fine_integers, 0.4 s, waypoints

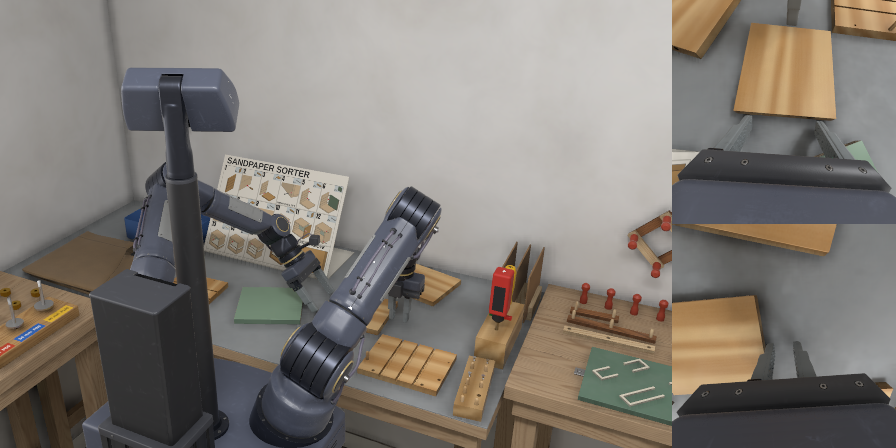R 549 -185 24, 0 0 -100, 3 -100 0, 26. L 544 34 19, 2 -62 -79, -100 -3 0, 90. Base. Camera -900 -705 1019, 81 39 -43, 43 -90 0
54922,-18504,2420,-31388,-485,38,2598,54427,3439,1907,18679,-18161,6418,9000,0,0,0

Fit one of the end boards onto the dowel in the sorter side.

54836,-17238,2114,-31426,-343,-2,2598,54442,2933,1942,18770,-18041,6362,9000,8,-32,0
